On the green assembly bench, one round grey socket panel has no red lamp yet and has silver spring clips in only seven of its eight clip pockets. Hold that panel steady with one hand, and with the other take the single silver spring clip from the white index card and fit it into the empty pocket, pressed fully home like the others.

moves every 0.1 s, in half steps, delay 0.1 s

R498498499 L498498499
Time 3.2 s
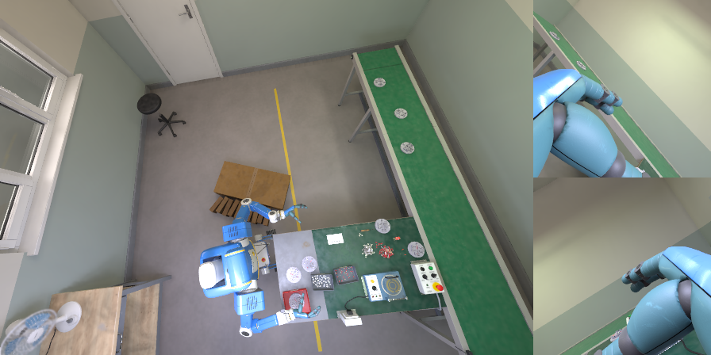C571 R538859154557504582578463448096t515488623i521606624m504606625e426906098 L533857294590497457458506410096t515512623i521394624m504394625e419907322

R498492499 L498492499
R498482499e500484500 L498480499e500484500
R497466501e499468502 L497464501e498466499
R496452500e500456500 L496450500e498454499
R496442500e505454498 L496442500e505452504
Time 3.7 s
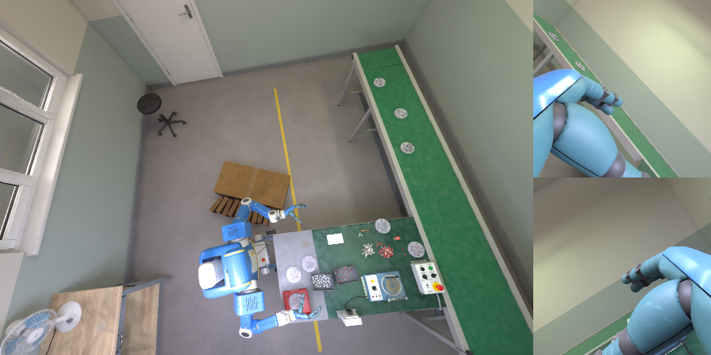C571 R538854154557504582578464448096t515488623i521606624m504606625e426903098 L533852294590497457458506410096t515512623i521394624m504394625e419904322

R498440499e508454497 L498442499e507450505
R500448500e504454500 L498450499e504454501
R498456499e500456500 L498458499e498458499
R496454500e498456499 L496454499e500458500
R496456500e499458502 L498456499e498458499
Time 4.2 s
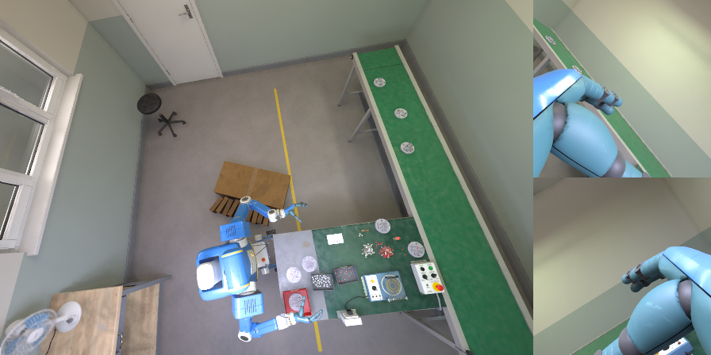C571 R538842154557504582578464448096t515488623i521606624m504606625e427892097 L533839294590497457458506410096t515512623i521394624m504394625e420892322

R497454501e499458502 L498454499e500456500
R498454499e499456502 L497456501e498456499
R498460499e495456502 L497460501e495460496
R498476499e492468503 L497476501e491472495
Re495484502 L498490499
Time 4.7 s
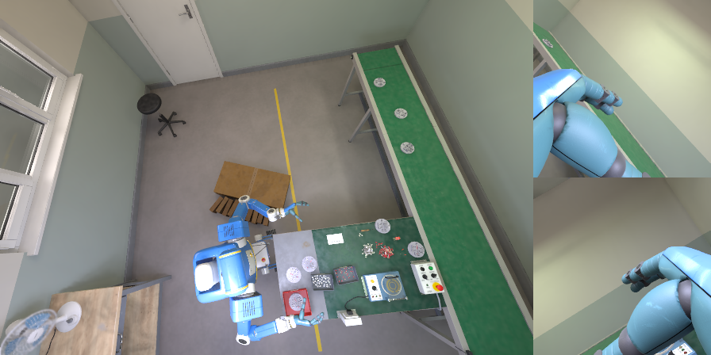C571 R538832154557504582578464448096t515488623i521606624m504606625e426881097 L533830294590497457458506410096t515512623i521394624m504394625e419881322

hold
hold
hold
hold
L500504511499500504500
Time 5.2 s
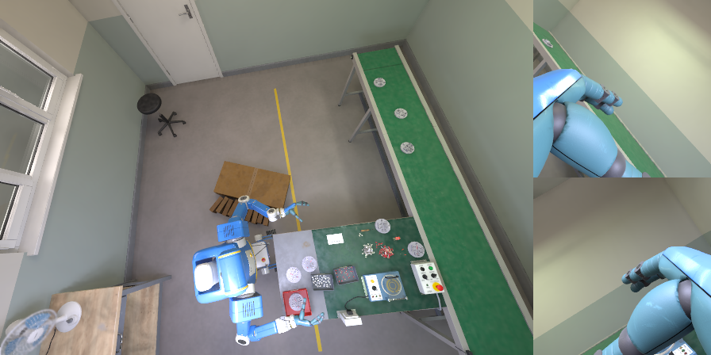C571 R538831154557504582578464448096t515488623i521606624m504606625e426879098 L533829294590497457458506410096t515512623i521394624m504394625e419879322

L503516525498498510500
L510534547497496520500
L513550567493494529500e482460536
L508558580491492535500e478450541
L502560584491492535500e474448539
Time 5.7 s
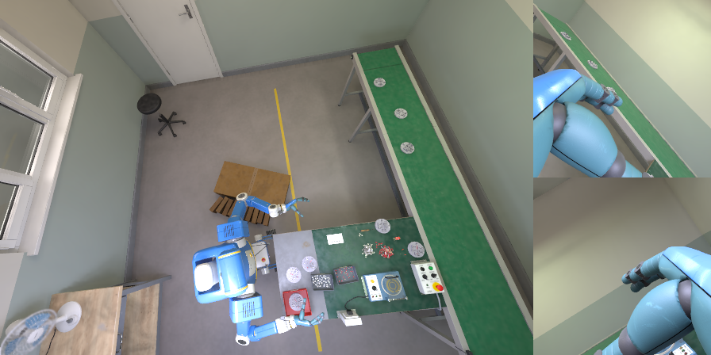C571 R538831154557504582578464448096t515488623i521606624m504606625e426879098 L536838304591510460460496408096t515512623i521394624m504394625e416875326

L495558586488492536500e474448535
L489556586488492536500e473448532
L481554583488490536500e476446529
L474554580488490536500
L467552580488490536500
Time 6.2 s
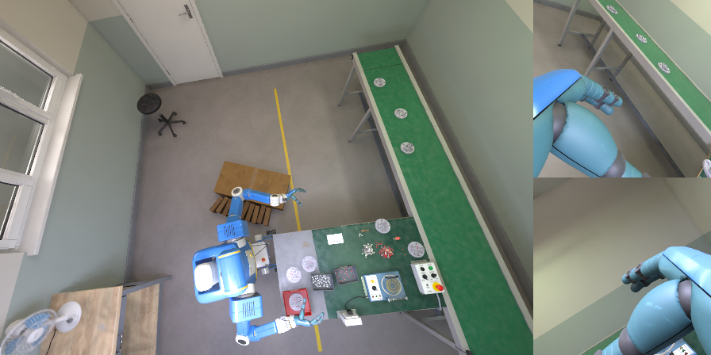C571 R538831154557504582578464448096t515488623i521606624m504606625e426879098 L534854326587535464471476407096t515512623i521394624m504394625e409862335

L459550579486492536500
L454546577486492536500
L446544574486492536500e477450515
L442540568485492535500e478452513
L436538566485492535500
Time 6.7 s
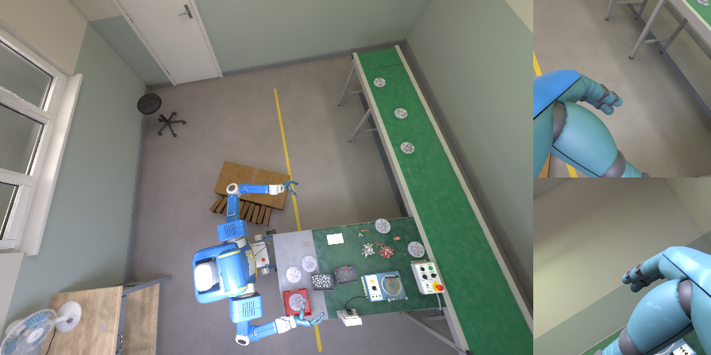C571 R538831154557504582578464449096t515488623i521606624m504606625e426879098 L523868346575556465488459410096t515512623i521394624m504394625e403850339

L431532564485492535500
L426530560485492535500
L421526556483492534500
L418524552483492534500
L413518548483492534500
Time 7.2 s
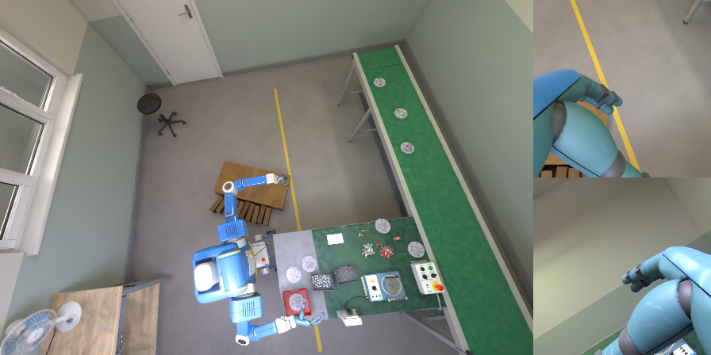C571 R538831154557504582578464448096t515488623i521606624m504606625e426879098 L504877362558571460509445417096t515512623i521394624m504394625e398841341

L409514547483492534500
L404510543483492534500
L403506540483494534500
L400502537482494536500
L399496534483492534500
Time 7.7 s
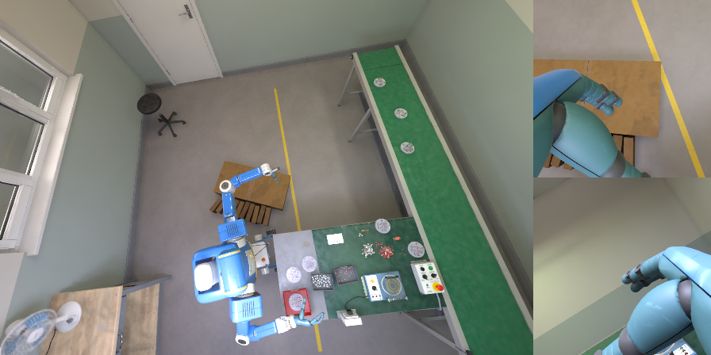C571 R538831154557504582578464449096t515488623i521606624m504606625e426879098 L483881372541578452530439426096t515512623i521394624m504394625e394834342

L396490531485492535500
L395486528485492535500
Re500502500 L396480527483492534500e499446502
L396474525483492534500e503422499
L396466520484492537500e510414497
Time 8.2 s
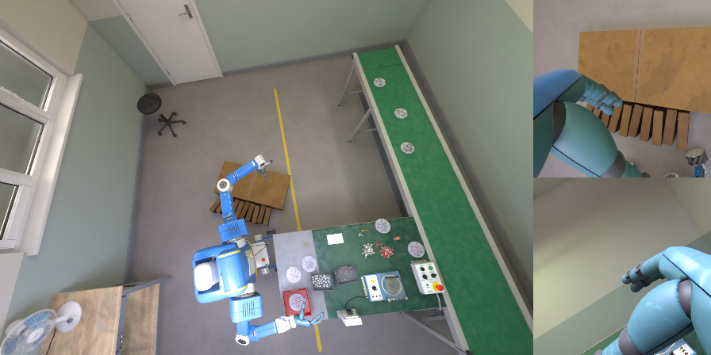C571 R538831154557504582578463449096t515488623i521606624m504606625e426879098 L453879381519579441555442440096t515512623i521394624m504394625e392825342

L399460517486492536500e516426498
L402456516488492536500e515444495
L407452514488492536500e517460496
L418450512489492534500
L433452509491494529500
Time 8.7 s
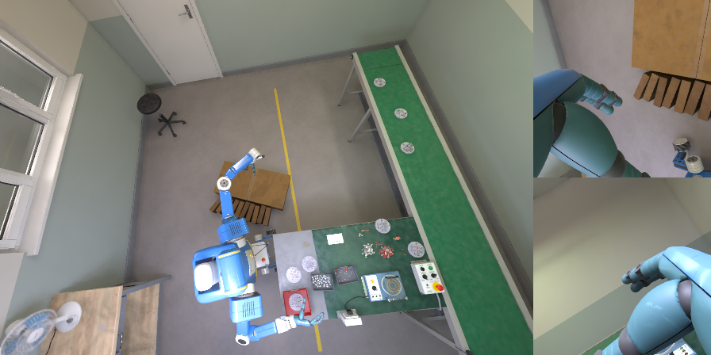C571 R538831154557504582578463448096t515488623i521606624m504606625e426879098 L428869386500574433575456451096t515512623i521394624m504394625e395808341

L454464504494496521500
L470476499497498514500
L486486497
hold
L499496497499500502500
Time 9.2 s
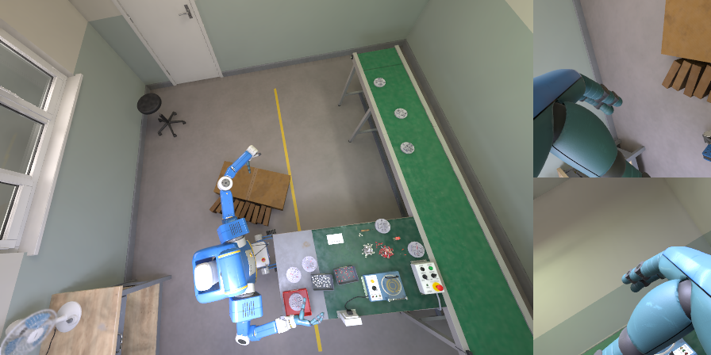C571 R538831154557504582578464448096t515488623i521606624m504606625e426879098 L419862387492571430582465455096t515512623i521394624m504394625e398804341

hold
hold
hold
L501498496501506498500
L508500497501512498500
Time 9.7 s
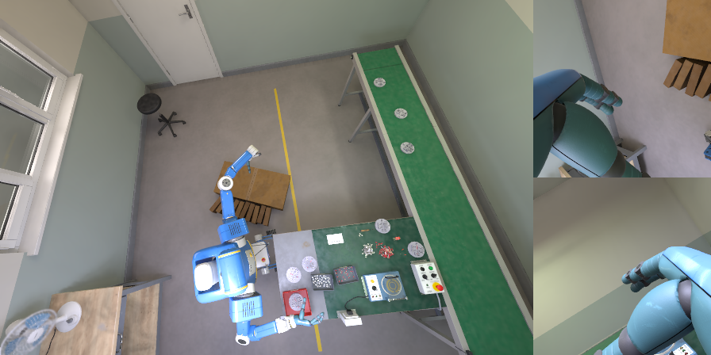C571 R538831154557504582578464449096t515488623i521606624m504606625e426879098 L419862387492571430582465455096t515512623i521394624m504394625e399804341

L519500496503522499500
L527500497503528499500
L531498497501534498500
L533498498501538496500e510484497
L533498498501538496500e520464493
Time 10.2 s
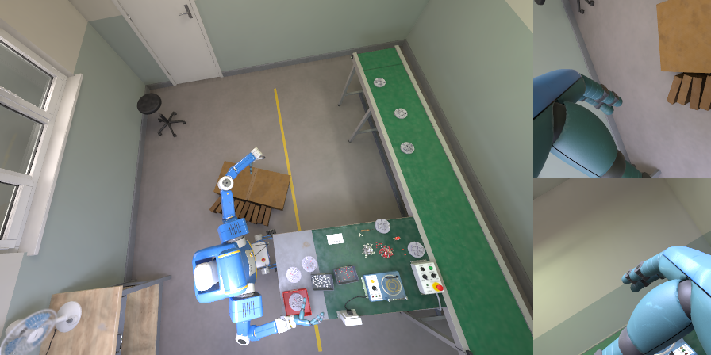C571 R538831154557504582578464448096t515488623i521606624m504606625e426879098 L425863387477571434569464437096t515512623i521394624m504394625e400802340

L532498495503538499500e533446487
L532496495503536499500e534448485
L534496494503538499500e529456485
L533496493501538498500e519468488
L533496493501538498500e512478492
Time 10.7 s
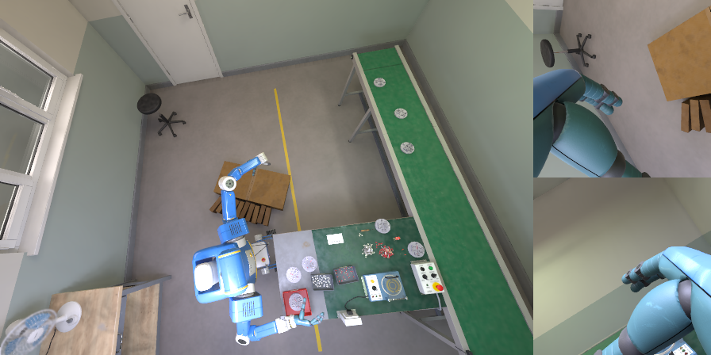C571 R538831154557504582578464448096t515488623i521606624m504606625e426879098 L432864387457573446544465417096t515512623i521394624m504394625e406792337

L533494493503536499500
L533494493503536499500
L535492492502538501500
L536494490502538501500
L534494489502536501500
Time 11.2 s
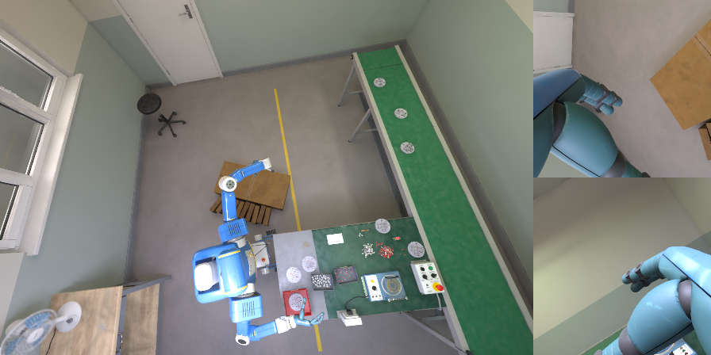C571 R538831154557504582578464448096t515488623i521606624m504606625e426879098 L441863386442573464514466407096t515512623i521394624m504394625e409787335

L533492487502536501500
L535490488502538501500
L535490488502538501500
L531490486504534501500
L527492487504528501500
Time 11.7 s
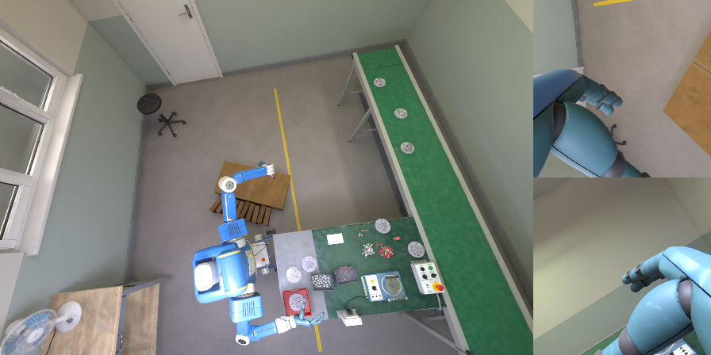C571 R538831154557504582578464448096t515488623i521606624m504606625e426879098 L449862384433573486484467407096t515512623i521394624m504394625e409784334

L519492490502520501500
L511496494500514500500
hold
hold
L499496497
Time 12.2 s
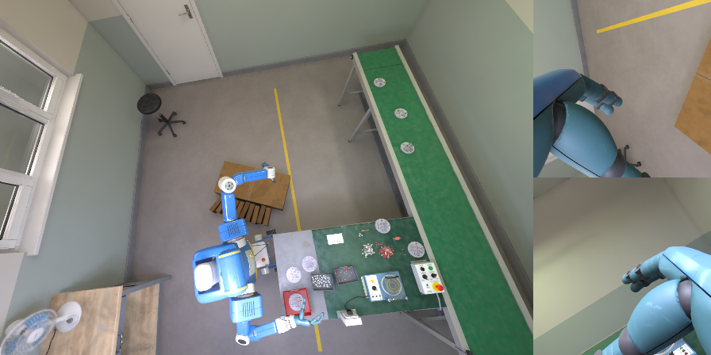C571 R538831154557504582578464448096t515488623i521606624m504606625e426879098 L453861383431572496471468410096t515512623i521394624m504394625e409782333

hold
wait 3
L495494496
hold
hold
hold
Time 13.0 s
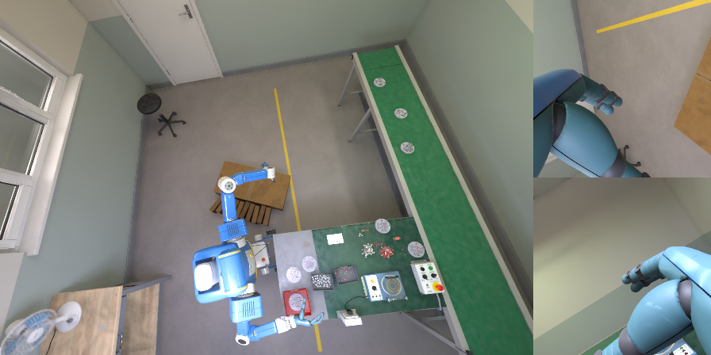C571 R538831154557504582578464448096t515488623i521606624m504606625e426879098 L453861383431572496471468410096t515512623i521394624m504394625e409781333

L498496499
B497500498
B490500493
B482500487
B475500482
B468500477
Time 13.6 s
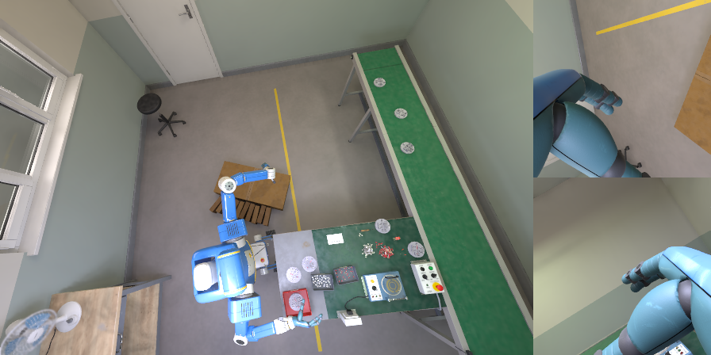C571 R535831151558504581577464447096t515488623i521606624m504606625e420879097 L453861382431572497470468410096t515512623i521394624m504394625e408781332

B460501472
B453501467
B447501462
L494496500500500500500 B443501459
B438502456
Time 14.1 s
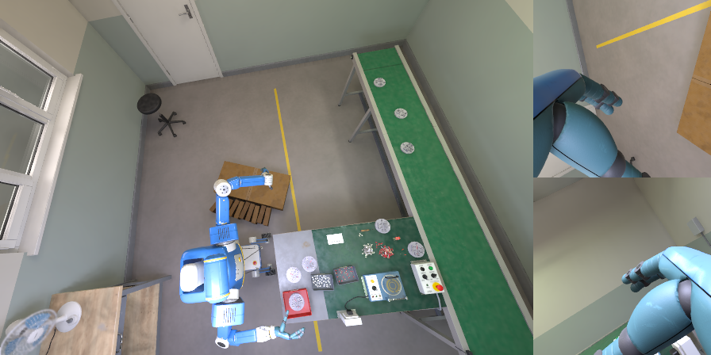C571 R507831134566504575571464439096t515488623i521606624m504606625e387879092 L450861371431572505461468414096t515512623i521394624m504394625e400781327

B434503452
B430503450
B427503448
B425503446
B425503446
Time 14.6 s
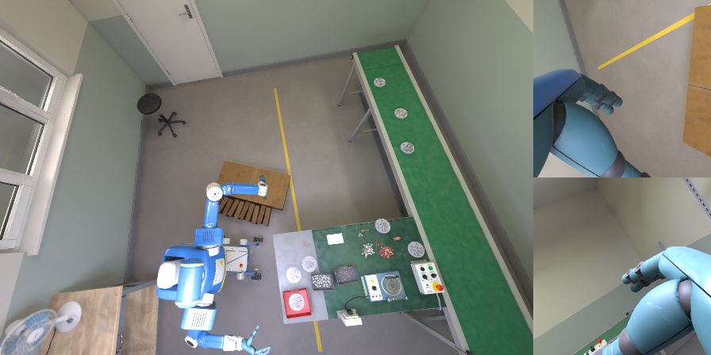C571 R458831112578504562559464428096t515488623i521606624m504606625e334879092 L444860356433572517446468422096t515512623i521394624m504394625e387782321

B425502446
B425502446
B428503448
B429503449
B432503451
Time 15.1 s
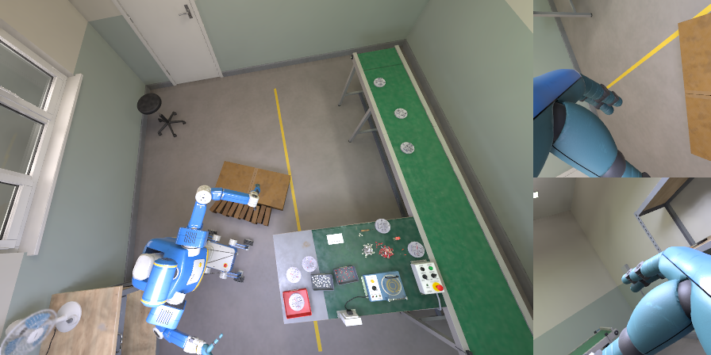C571 R400831099589504546544464418096t515488623i521606624m504606625e275879103 L434860341437572530432468434096t515512623i521394624m504394625e372782318

B435502453
B441502458
B446501461
B452501465
B459501470
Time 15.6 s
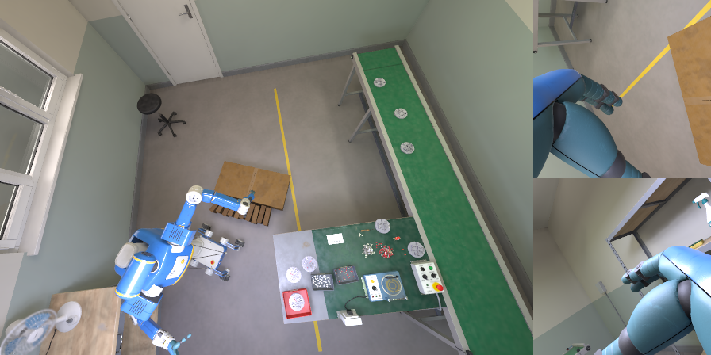C571 R350831097595504530530464412096t515488623i521606624m504606625e228879121 L423860330443572539422468446096t515512623i521394624m504394625e358782317

B465501475
B471500479
B479500485
B487500491
hold
